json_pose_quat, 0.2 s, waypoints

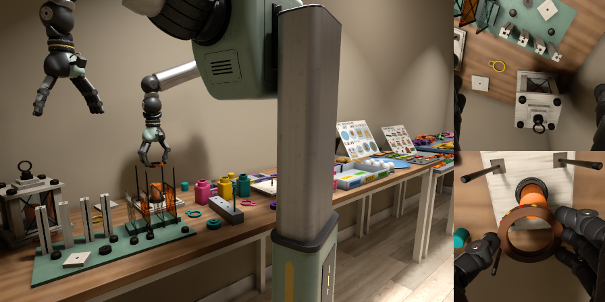R 545 -41 193, 0 1 -100, 29 96 1, 59, tips 0 -38 145, 23 33 147, 0 39 147, -23 33 146. L 452 304 420, -1 0 -100, 0 100 0, 126, tips 0 76 145, 23 -74 147, 0 -74 147, -23 -74 147. Base. Camera -316 624 426, 58 -79 -18, -81 -59 -2
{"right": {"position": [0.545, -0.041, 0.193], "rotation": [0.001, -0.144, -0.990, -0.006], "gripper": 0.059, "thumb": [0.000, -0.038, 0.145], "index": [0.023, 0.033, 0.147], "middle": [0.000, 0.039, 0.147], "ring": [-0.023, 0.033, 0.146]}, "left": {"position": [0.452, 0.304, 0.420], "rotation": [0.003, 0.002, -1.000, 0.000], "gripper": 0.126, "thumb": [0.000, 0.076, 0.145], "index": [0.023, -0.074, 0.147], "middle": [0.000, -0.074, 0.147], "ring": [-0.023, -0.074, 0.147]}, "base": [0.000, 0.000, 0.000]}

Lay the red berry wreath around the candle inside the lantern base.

{"right": {"position": [0.547, -0.032, 0.156], "rotation": [0.003, -0.138, -0.990, -0.008], "gripper": 0.044, "thumb": [0.000, -0.031, 0.145], "index": [0.023, 0.031, 0.147], "middle": [0.000, 0.029, 0.146], "ring": [-0.023, 0.032, 0.146]}, "left": {"rotation": [0.004, 0.002, -1.000, -0.001]}}
